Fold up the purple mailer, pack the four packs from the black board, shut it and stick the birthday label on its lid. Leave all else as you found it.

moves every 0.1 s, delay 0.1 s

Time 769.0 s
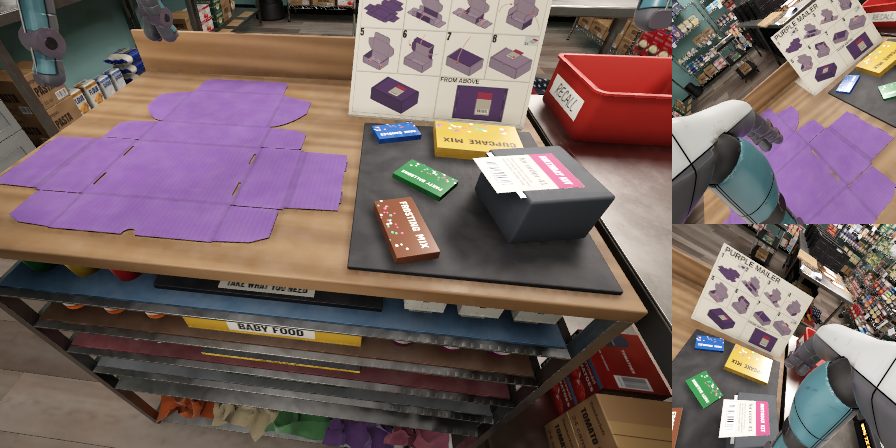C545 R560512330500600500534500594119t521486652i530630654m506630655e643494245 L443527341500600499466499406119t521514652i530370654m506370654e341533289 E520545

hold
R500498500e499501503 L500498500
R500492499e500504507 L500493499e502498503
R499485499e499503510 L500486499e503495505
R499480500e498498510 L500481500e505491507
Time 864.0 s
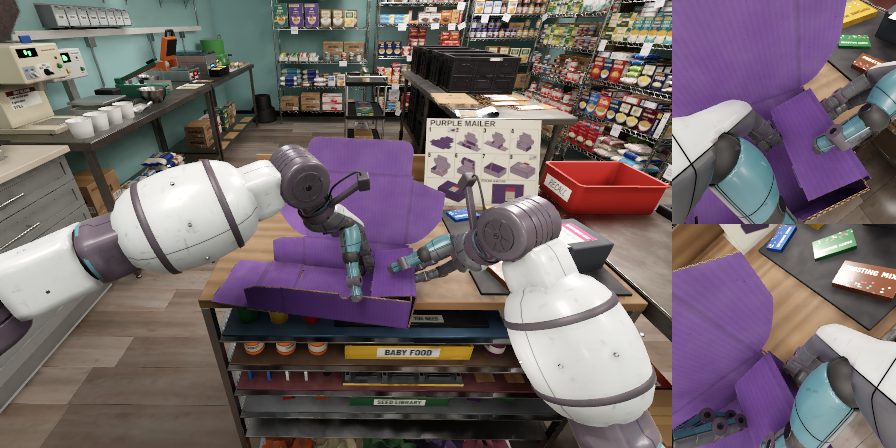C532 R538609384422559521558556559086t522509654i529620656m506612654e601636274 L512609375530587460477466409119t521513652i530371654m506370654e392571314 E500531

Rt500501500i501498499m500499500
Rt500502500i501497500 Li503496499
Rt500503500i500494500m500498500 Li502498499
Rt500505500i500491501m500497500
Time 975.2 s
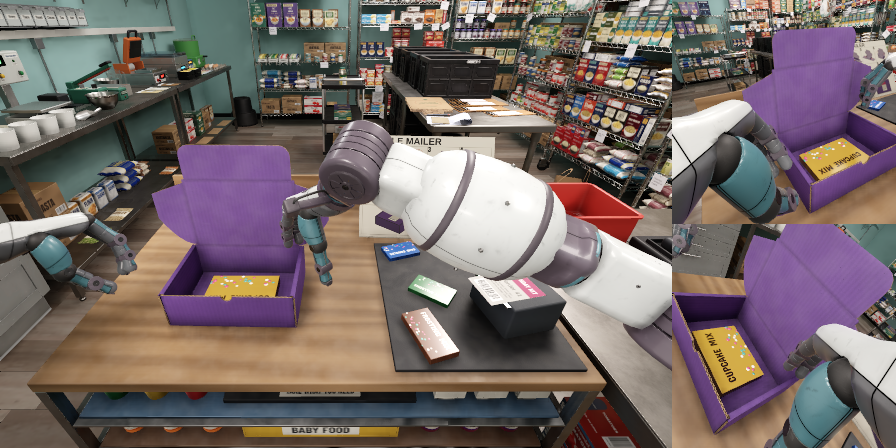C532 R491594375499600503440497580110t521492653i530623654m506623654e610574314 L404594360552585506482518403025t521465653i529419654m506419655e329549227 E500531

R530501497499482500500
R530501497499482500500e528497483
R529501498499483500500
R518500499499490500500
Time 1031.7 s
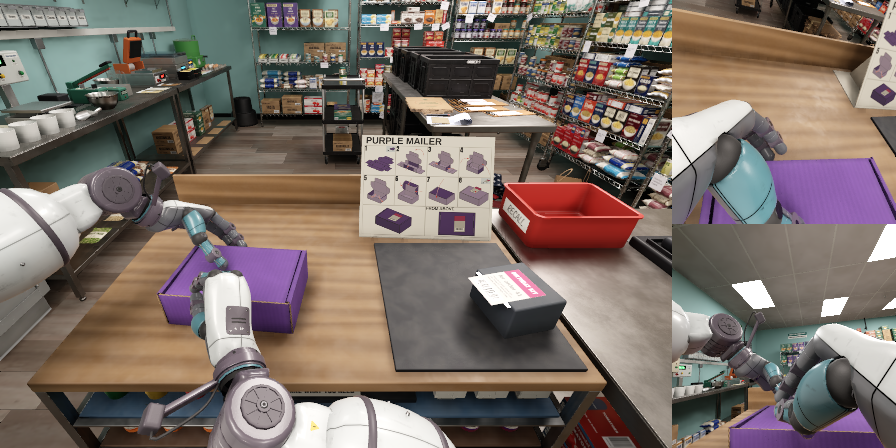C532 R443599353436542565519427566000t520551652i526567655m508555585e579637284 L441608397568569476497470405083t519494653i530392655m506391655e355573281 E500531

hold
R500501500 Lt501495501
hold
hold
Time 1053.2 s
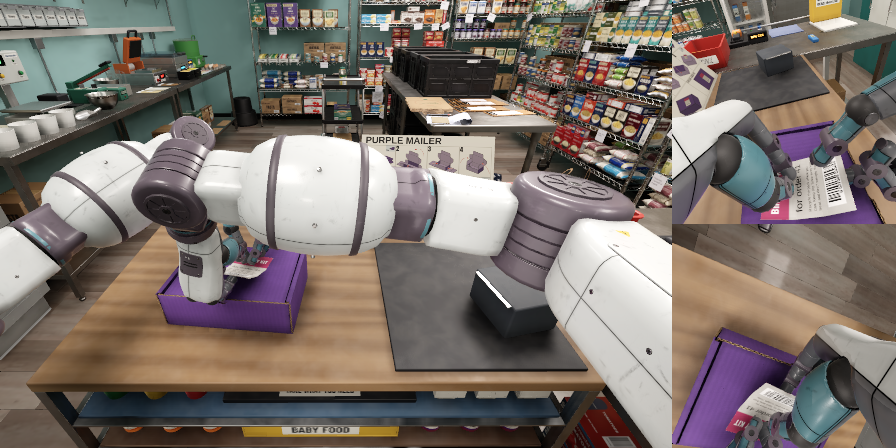C532 R454598370507558582468579447012t522535653i523580654m509554593e563552331 L455603386500593463400497492000t520451653i530436655m506439652e385573310 E500531

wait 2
R499500500 Lt500498499
R499500499
R499500498
R500501497
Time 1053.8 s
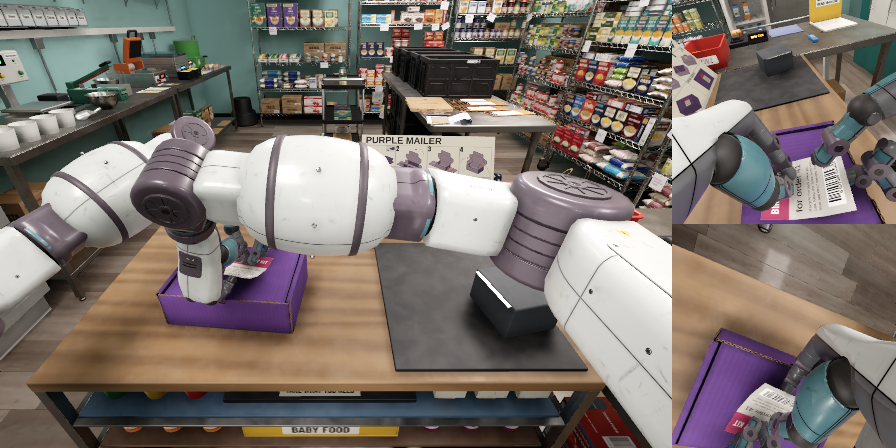C532 R453598370507558582468579447012t522535653i523580654m509554593e563552331 L455603386500593463400497492000t520451653i530436655m506439652e385573310 E500531

R500501497
R500500497
R499500497
R499500497
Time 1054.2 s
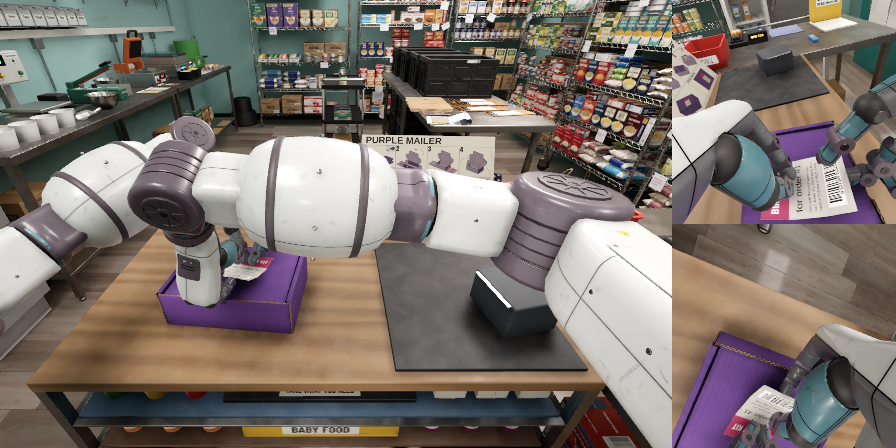C532 R453597368507557582468579447012t522535653i523580654m509554593e563552331 L455603386500593463400497492000t520451653i530436655m506439652e385573310 E500531

R499501497
R500501497
R500501498
R500500499
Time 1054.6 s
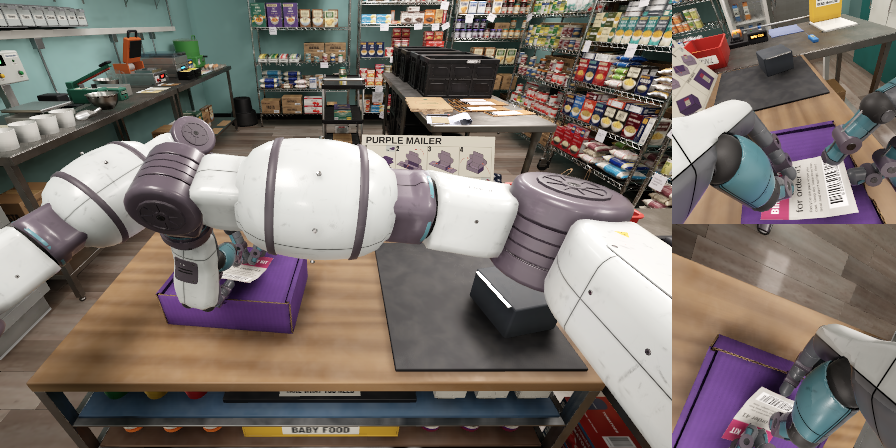C532 R453598367507557582468579447012t522535653i523580654m509554593e563552331 L455603386500593463400497492000t520451653i530436655m506439652e385573310 E500531

hold
Lt500497499
hold
R503499498
R511493488
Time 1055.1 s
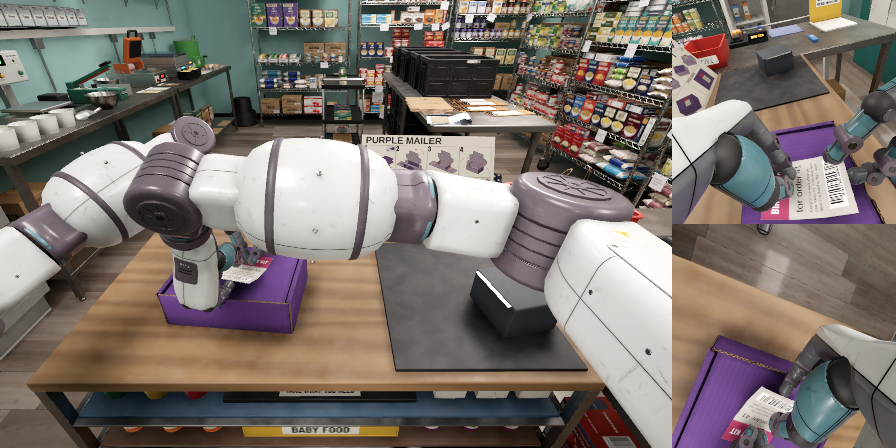C532 R453598366507558582468579447012t522535653i523580654m509554593e564552331 L455603386500593463400497492000t520451653i530436655m506439652e385573310 E500531

R521488481
R532486483
R539487488t500496500i500504500
R544488493t500493500i499508500
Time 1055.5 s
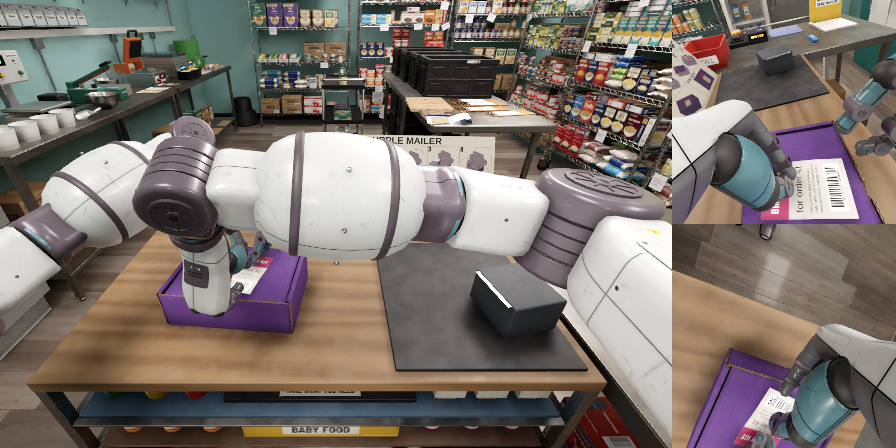C532 R464592359506557582468579447012t521535653i523580654m509554593e576550330 L455603387500593463400497492000t520450653i530436655m506439652e385573310 E500531

R546489495t500490500i499510500e545492489
R547489496500501499500t500489500i498511500
R548488495t500489500i499510500
R548489495t500492500i499508500
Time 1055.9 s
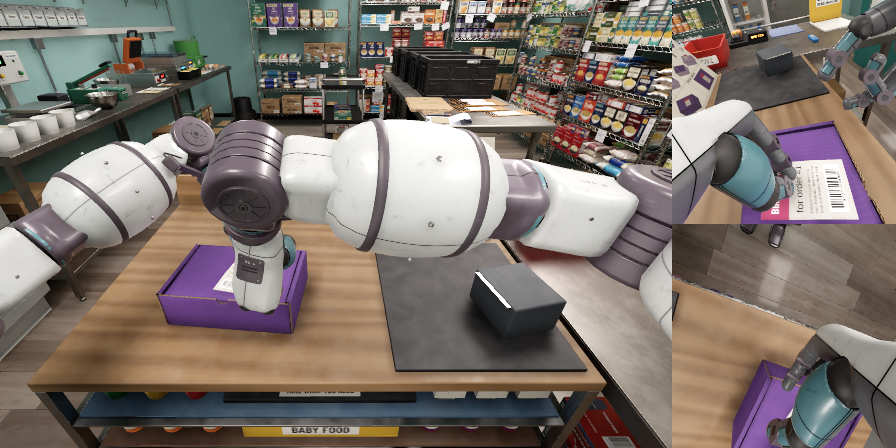C532 R484588357507557582468579448030t521523653i522593654m509554593e596548324 L455603387500593463400497492000t520451653i530436655m506439652e385573310 E500531

R542490497
R524494499i500502500
L499503500
hold
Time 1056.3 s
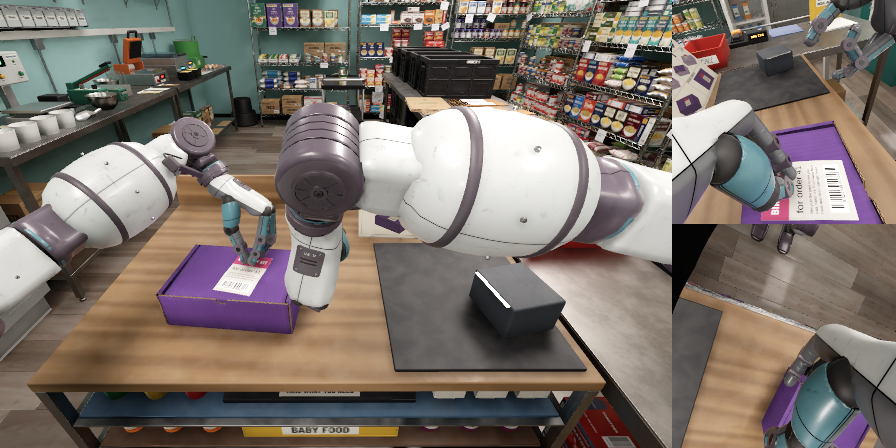C532 R498584355507557582468579448039t521517653i521599654m509554593e606547320 L455603387500593463400496492000t520451653i530436655m506440652e385573310 E500531

hold
hold
hold
R501501501
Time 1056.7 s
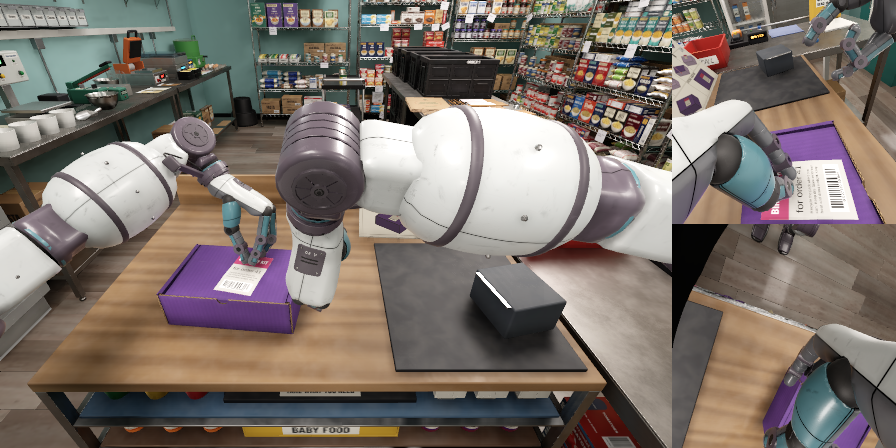C532 R498584355507557582468579448039t521517653i521599654m509554593e606547320 L455603387500593463400497492000t520451653i530436655m506439652e385573310 E500531

hold
hold
hold
L493504499504502500500
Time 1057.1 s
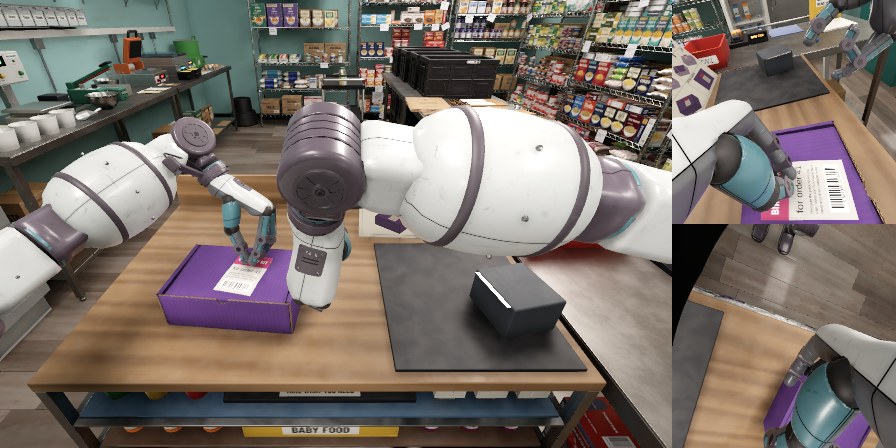C532 R498584355507557582468579448039t521517653i521599654m509554593e606547320 L455603387500593463400497492000t520451653i530436655m506439652e385573310 E500531

L485504497510504500500
L482504490512504499500
L487503482510504499500
L491502476509504500500
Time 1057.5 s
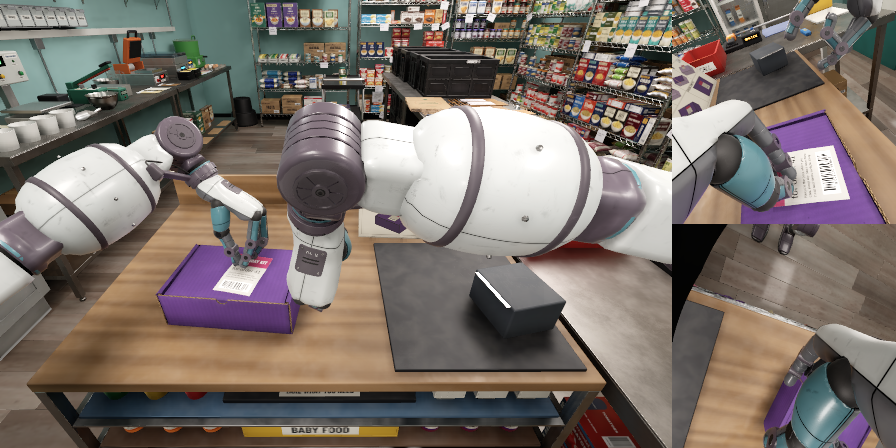C532 R498584355507557582468579448039t521517653i521599654m509554593e607547320 L450603383499598478400498497000t520450653i530436655m506439653e376575303 E500531

L494501475509504500500
L494501475509504499500
L494501475509504499500
L502501481506503499500
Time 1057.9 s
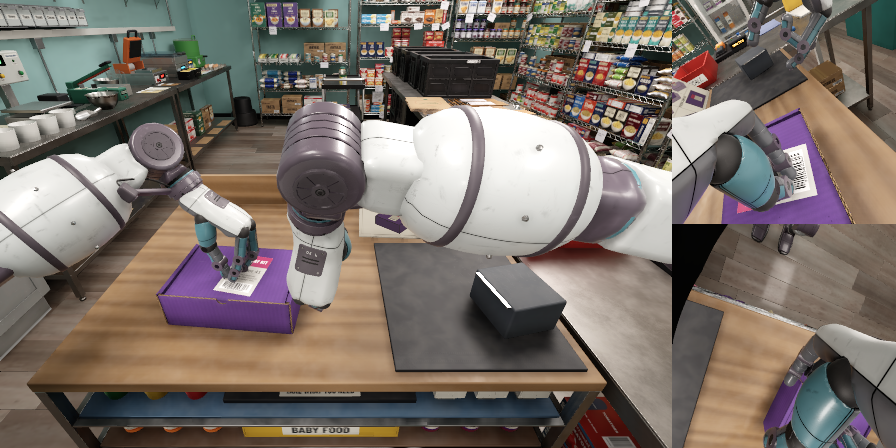C532 R498584355507557582468579448039t521517653i521599654m509554593e606547320 L448604372498600493400498503000t520450652i530436655m506437654e365577292 E500531

L514503489
L520504496
L521504500
L516505508t501496499
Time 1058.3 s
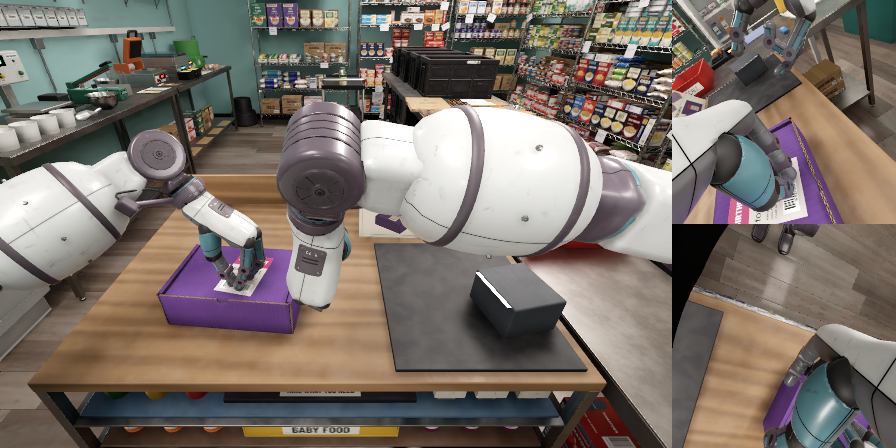C532 R498584355507557582468579448039t521517653i521599654m509554593e606547320 L455605370498600495400498504000t520451653i530437654m506438653e366579293 E500531

L510505517t502486496i499508497m500502499
L506505523t504477491i499514493m500505497
L505505525t504475490i499516493m500506497
L505506525
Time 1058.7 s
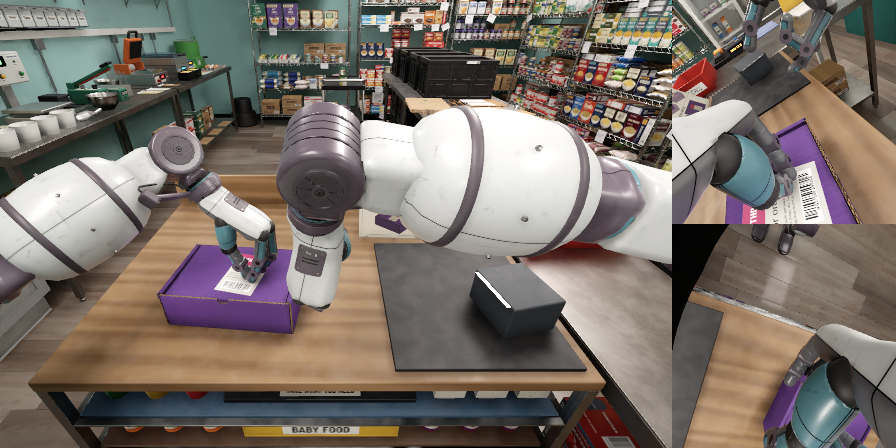C532 R498584355507557582468579448039t521517653i521599654m509554593e606547320 L458605378498600494400499504000t521447652i532437654m506440652e373579299 E500531

L505506524
L504506518
hold
hold
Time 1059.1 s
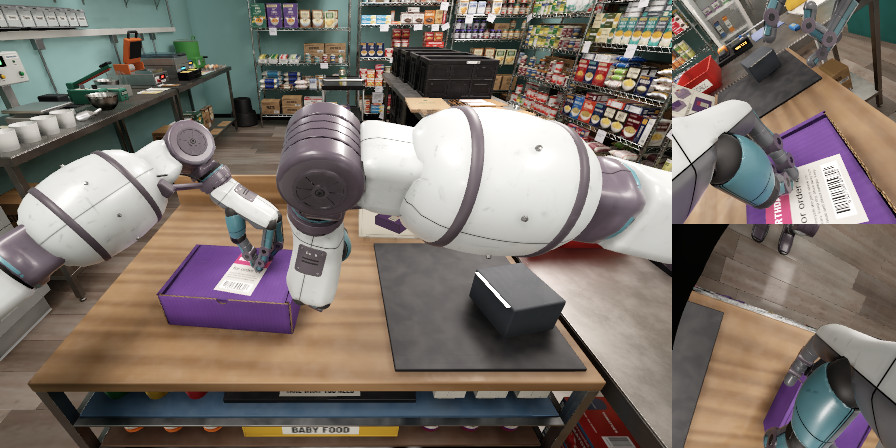C532 R498584355507557582468579448039t521517653i521599654m509554593e606547320 L460604385499600494400499504000t521446652i533438654m506441652e378578304 E500531

hold
L493490502500498500500
L484479503500496500500t503479491i496514493m501503498
L475476503499492500500t502491496i496506497m500494501
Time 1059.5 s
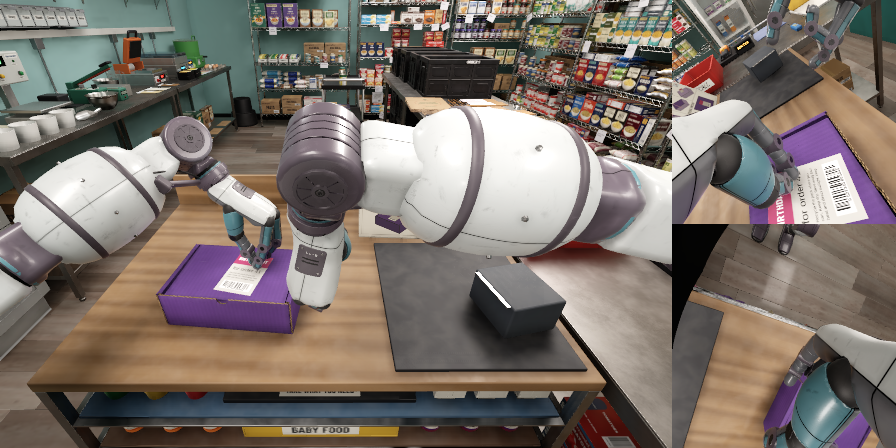C532 R498584355507557582468579448039t521517653i521599654m509554593e606547319 L457600385499600494400499501000t521446652i533438654m506441652e376576302 E500531

L468480500497489499500t500513501i497486501m499481504
L461483500497485499500t500528502i498473501m499468505
L457487501497483499500i501474501m500478501e474491479
L456490502496483498500t500519501i499483500m501487499e474490478
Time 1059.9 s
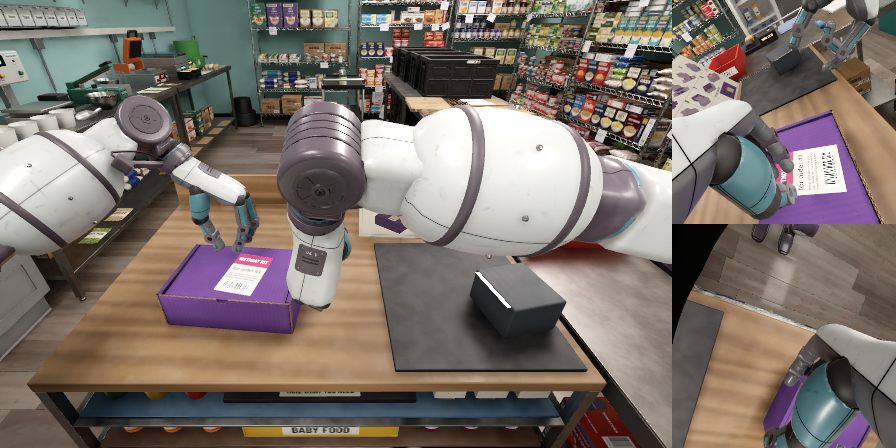C532 R498584355507557582468579448039t521517653i521599654m509554593e607547320 L441593385502599490402500481036t521469654i531413655m505412656e367573296 E500531

L456489502496483498500i499494499m501495498
L456489501496483498500
L457488501496483498500m500498500
L457489500496483499500
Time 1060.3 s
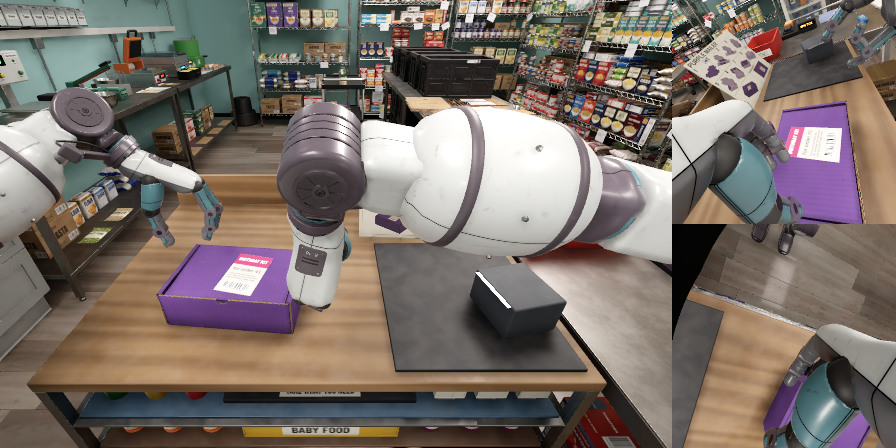C532 R498584355507557582468579448039t521517653i521599654m509554593e607547320 L422587385509598485410501456049t521477654i530408654m506407654e358570287 E500531

L459490500497484499500
L474494500498490499500
hold
hold
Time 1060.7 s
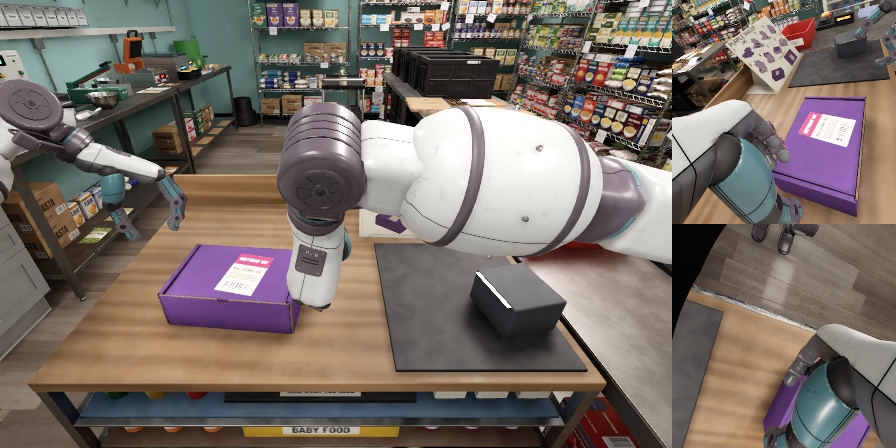C532 R498584355507557582468579448039t521517653i521599654m509554593e607547320 L411584385513598483418501443050t521477654i530407654m506407655e354568281 E500531

L502501501500500501500
hold
hold
hold
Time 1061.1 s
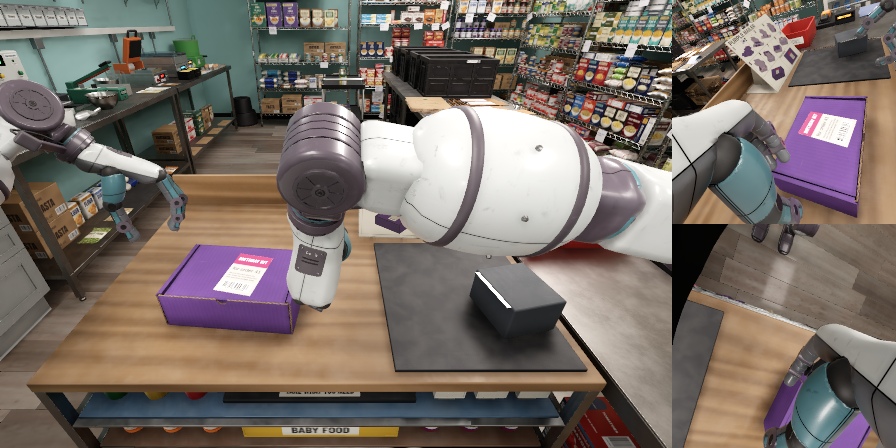C532 R498584355507557582468579448039t521517653i521599654m509554593e607547320 L411585385512598483418500443050t521477654i530407654m506407655e353568281 E500531

hold
hold
hold
hold
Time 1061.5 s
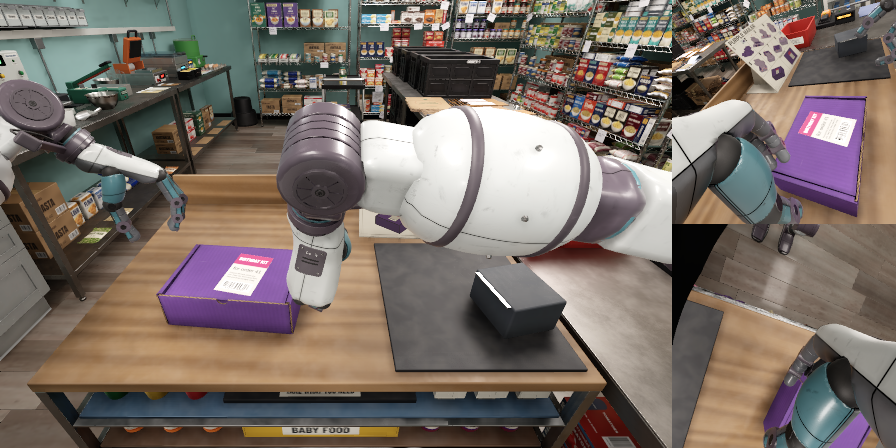C532 R498584355507557582468579448039t521517653i521599654m509554593e606547320 L411585385512598483418500443050t521477654i530407654m506407655e353568281 E500531

hold
hold
hold
hold
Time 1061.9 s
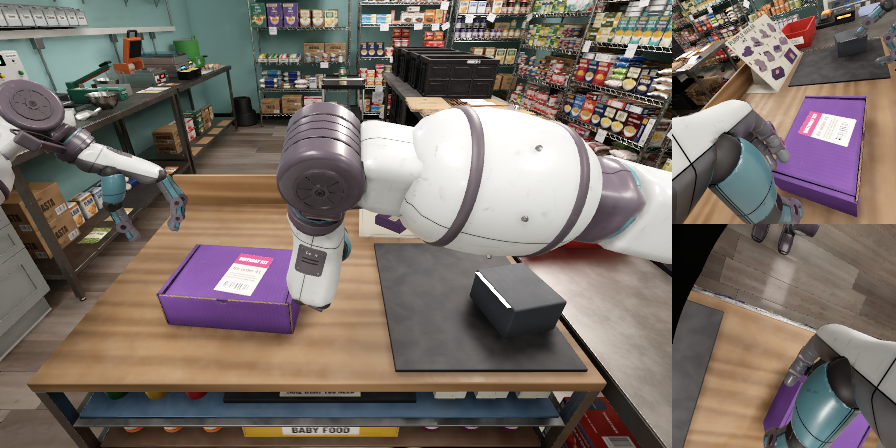C532 R498584355507557582468579448039t521517653i521599654m509554593e607547320 L411585385512598483418500443050t521477654i530407654m506407655e353568281 E500531

done
